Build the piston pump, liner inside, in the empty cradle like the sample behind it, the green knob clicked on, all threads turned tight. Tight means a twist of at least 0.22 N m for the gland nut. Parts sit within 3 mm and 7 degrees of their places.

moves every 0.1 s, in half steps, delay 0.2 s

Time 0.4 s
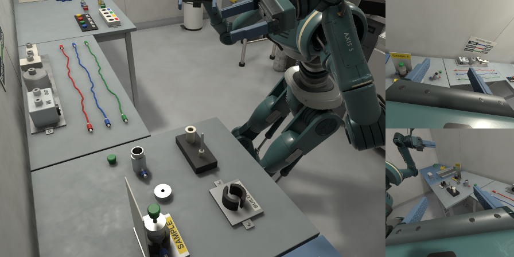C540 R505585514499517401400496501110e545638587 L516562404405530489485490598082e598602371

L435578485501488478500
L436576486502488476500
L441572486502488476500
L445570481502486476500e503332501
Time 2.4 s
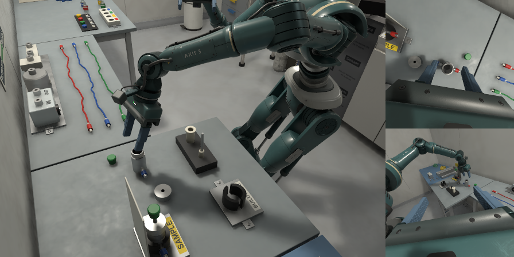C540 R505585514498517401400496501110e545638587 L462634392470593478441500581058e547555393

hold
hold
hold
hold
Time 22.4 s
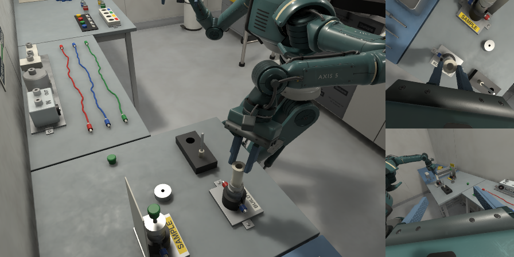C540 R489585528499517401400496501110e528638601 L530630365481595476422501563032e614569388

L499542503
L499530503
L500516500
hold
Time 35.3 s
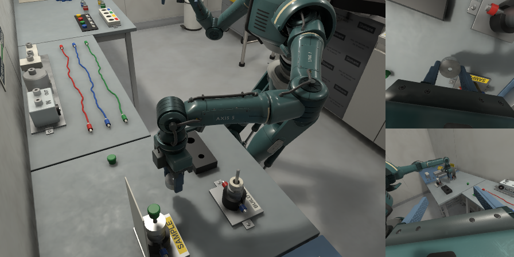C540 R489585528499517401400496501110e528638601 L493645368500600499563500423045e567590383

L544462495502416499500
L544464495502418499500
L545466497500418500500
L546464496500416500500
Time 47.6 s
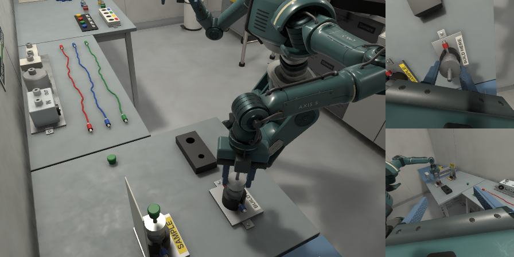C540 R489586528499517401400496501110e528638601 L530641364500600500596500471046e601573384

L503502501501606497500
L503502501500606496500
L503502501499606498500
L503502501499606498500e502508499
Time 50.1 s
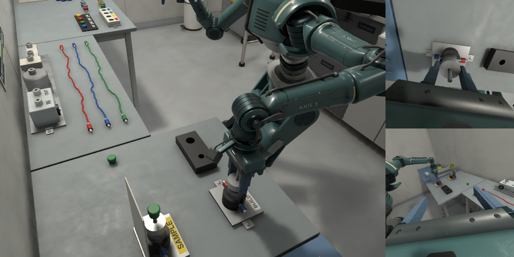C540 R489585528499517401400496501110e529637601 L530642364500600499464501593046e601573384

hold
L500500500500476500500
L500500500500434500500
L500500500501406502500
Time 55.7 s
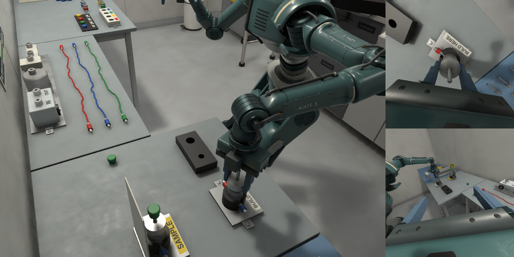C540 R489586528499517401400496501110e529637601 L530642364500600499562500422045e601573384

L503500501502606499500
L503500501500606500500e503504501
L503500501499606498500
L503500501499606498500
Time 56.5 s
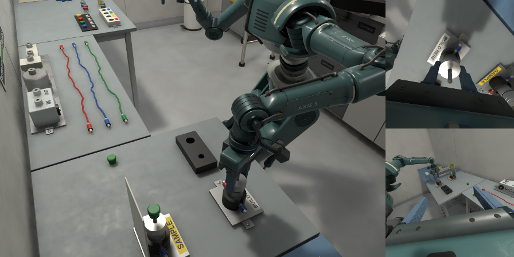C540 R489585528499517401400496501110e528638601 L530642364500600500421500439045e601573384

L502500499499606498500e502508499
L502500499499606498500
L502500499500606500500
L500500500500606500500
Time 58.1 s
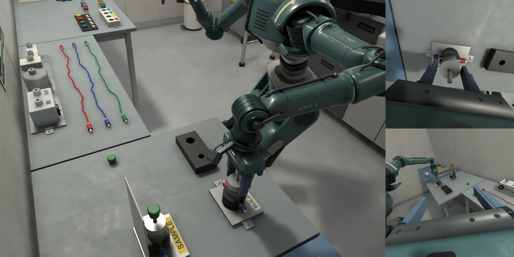C540 R489585528499517401400496501110e528638601 L530642364500600500463500593054e601573384

L500500500500420500500
L500500500500402500500
L500500500500398500500e503504501
L500500500500398500500
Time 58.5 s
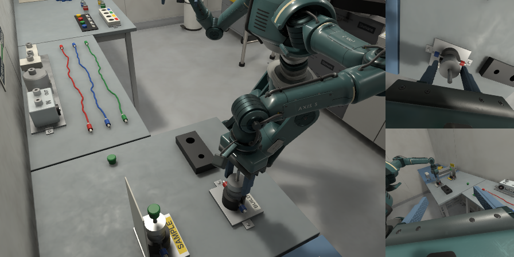C540 R489585528499517401400496501110e528638601 L530642364500600500430500572054e601573384

L500500500500398500500
L500500500500398500500
L500500500498398501500
L500500500498398501500
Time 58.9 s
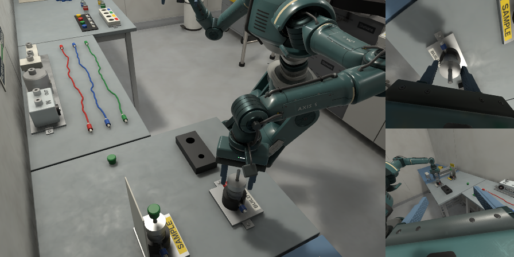C540 R489585528499517401400496501110e528638601 L530642364500600500400500503054e601573384

L500500500500398500500
L500500500501398502500e499508498
L500500500501406502500
L500500500500440500500
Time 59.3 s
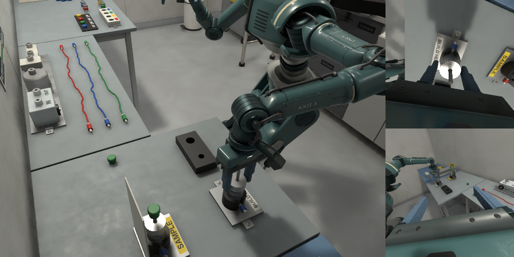C540 R489585528499517401400496501110e528638601 L530642364500600499425500433054e601573384

hold
hold
hold
L500500500500500500480
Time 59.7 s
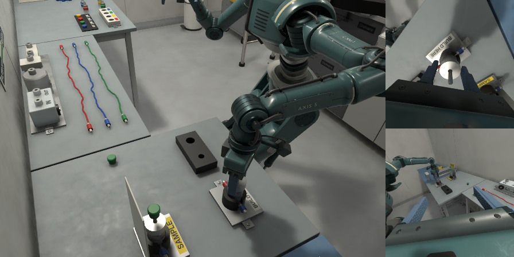C540 R489586528499517401400496501110e528638601 L530642364500600500454500411054e601573384

hold
hold
hold
hold
hold
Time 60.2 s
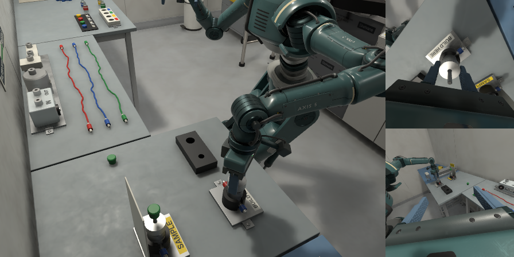C540 R489585528499517401400496501110e528638601 L530642364500600499454500411046e601573384

L501500502500522500500
L501500502500560500500
L500500500500588500500
L501500502502596499500
L501500502502596499500
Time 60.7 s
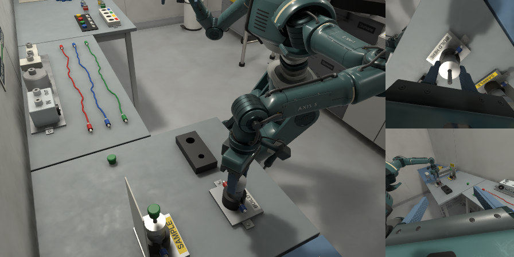C540 R489585528499517401400496501110e528638601 L530642364500600499431499428045e601573384

L501500502500596500500
L501500502500598500500
L501500502499598498500
L501500502501596497500
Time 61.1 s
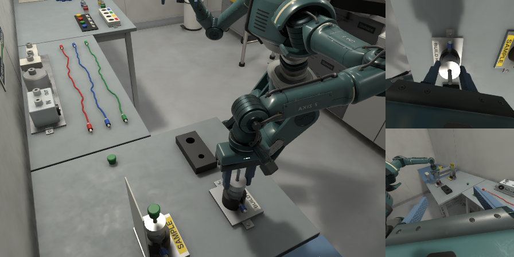C540 R489585528499517401400496501110e528638601 L530642364500600499400500492045e601573384

L501500502501596497500
L501500502502596499500e502508499
L503500501499598498500
L502500499500580500500
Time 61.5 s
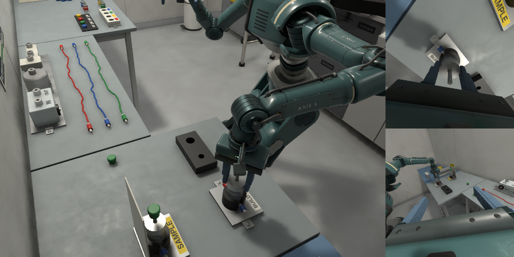C540 R489585528499517401400496501110e529637601 L530642364500600500419500559046e601573384

L500500500500540500500
hold
hold
L500500500500502500510
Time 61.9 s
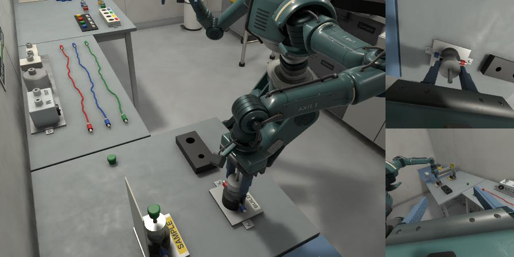C540 R489586528499517401400496501110e529637601 L530642364500600500452500587046e601574384

hold
hold
hold
L500496500
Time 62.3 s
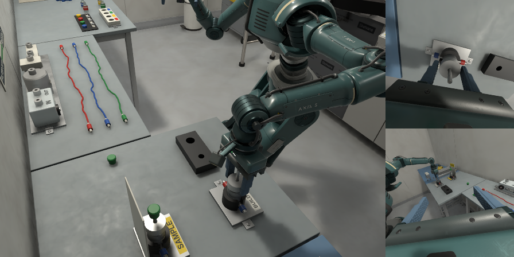C540 R489585528499517401400496501110e529637601 L530642364500600500452500588056e601574384

L500476500
L500452500
L500438500
L495436503
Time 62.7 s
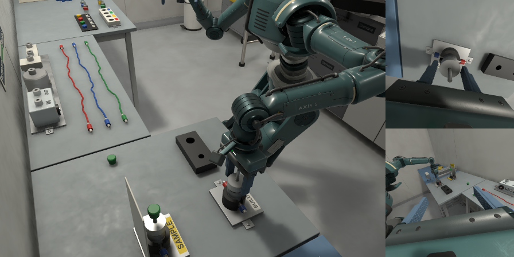C540 R489585528499517401400496501110e529637601 L530639364500600500452500588056e602573384

L464450514498500501500
L431470529496498505500
L408492537495498507500
L400506540494498510500
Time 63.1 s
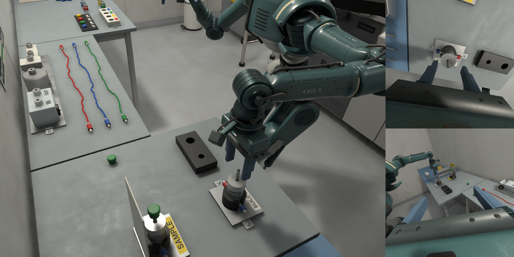C540 R489585528499517401400496501110e529637601 L525627366499600499452500588056e597575383

L397514542495498512500
L397516542495498512500
L399518541493498511500
L399518541493498511500
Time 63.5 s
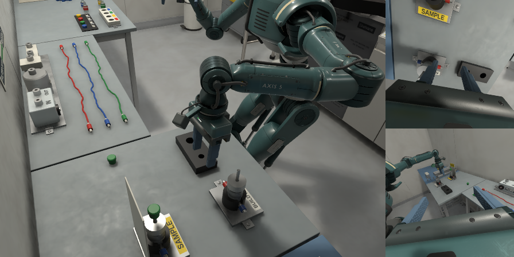C540 R489585528499517401400496501110e529637601 L504628375491600495451500587056e581581381

L399520541494496513500
L400524540492496514500
L400526540491498512500
L400526540493498511500
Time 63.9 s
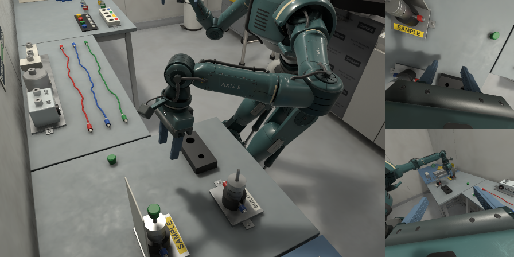C540 R489585528498517401400496501110e529637601 L482632384483598490449500586056e563588384

L402530539494498513500
L405534539494498513500e427518538
L407538538493498511500e428518544
L412540535493498508500e430518550
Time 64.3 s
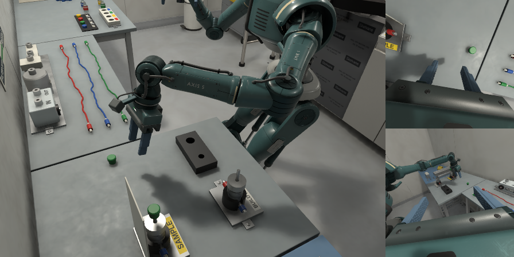C540 R489585528498517401400496501110e529638601 L460639392475595484447500585056e546594392

L435546527495498507500
L458542515497500506500
L480526505498500504500
hold
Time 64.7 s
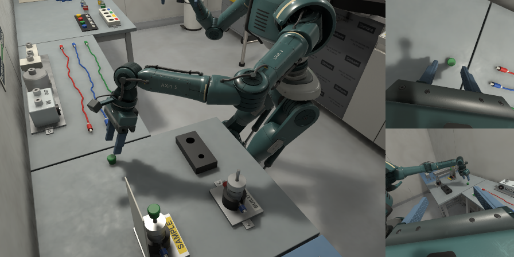C540 R489586528498517401400496501110e528638601 L443648399470593480446500584056e534597401

hold
hold
hold
hold
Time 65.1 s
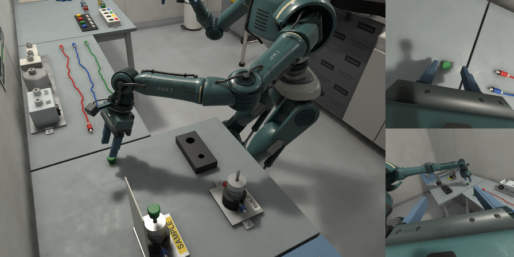C540 R489585528499517401400496501110e528638601 L442650400469593479446500584056e533598402

L502500499
hold
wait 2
L502522496500500500487
L505544493
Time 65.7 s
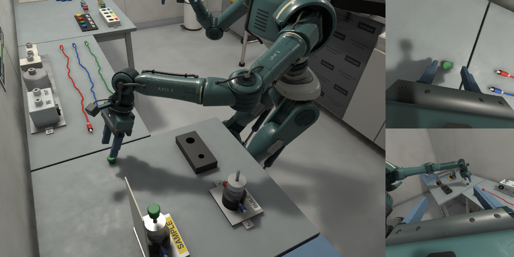C540 R489585528499517401400496501110e528638601 L442650400469593479446500584056e534598402

L503550494
L502542499
L501524502
L500508500
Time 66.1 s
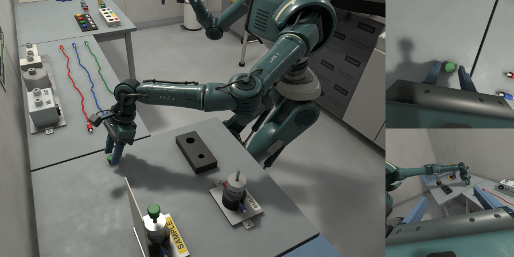C540 R489585528499517401400496501110e528638601 L443659398469593479446500584043e534602402

hold
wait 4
L499498503
hold
hold
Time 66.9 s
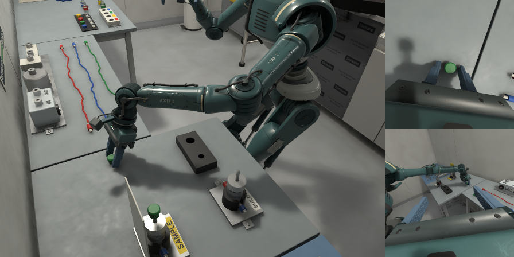C540 R489585528499517401400496501110e528638601 L443660398469593480446500584043e534602402

hold
L500500500500500500460
L500500500500500500460
L500500500500500500460
L500502500500500500466
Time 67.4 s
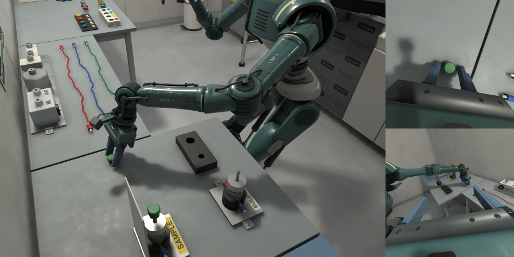C540 R489585528499517401400496501110e528638601 L443660399469593479446500584034e534602403

hold
hold
L505490497
L513468495
L533450485500498500500
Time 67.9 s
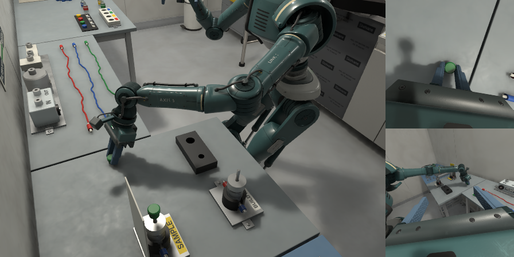C540 R489585528499517401400496501110e528638601 L443660399469593479446500584025e534602402

L561448474500494500500
L582452466500492500500
L590458464502494499500
L590460464502494499500
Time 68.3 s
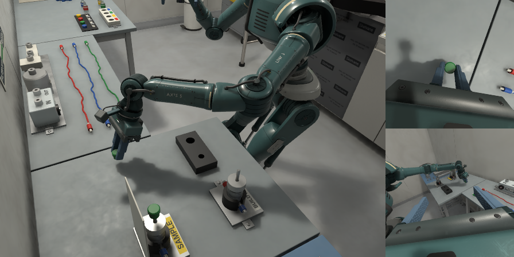C540 R489586528499517401400496501110e528638601 L452650395469592478444500583025e546597393

L592462463502492499500
L592464463500492500500
L592464463500492500500
L593466462502492499500
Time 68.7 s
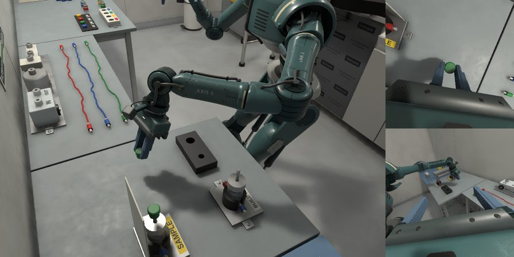C540 R489585528499517401400496501110e528638601 L472641387470593477440500580025e564590384

L593468462501492497500
L593466462499492498500
L594468463500492500500
L594470463500492500500e594456510
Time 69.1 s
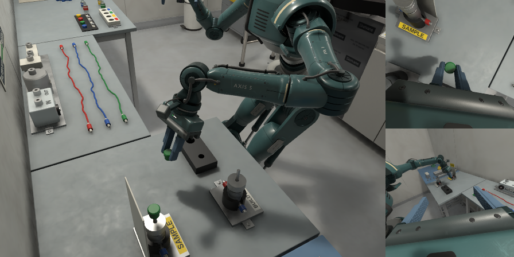C540 R489585528499517401400496501110e528638601 L492634379472593475435500576025e584581381

L593472462502492499500
L593472462502494499500
L595474461500494500500
L585480467500494500500
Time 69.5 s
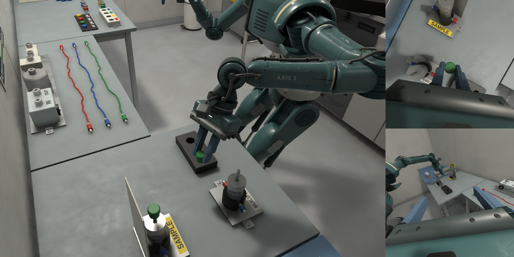C540 R489585528499517401400496501110e528638601 L513627371473593474431500572025e605571385

L565492476
L539500484499498498500e532494516
L518502492
hold
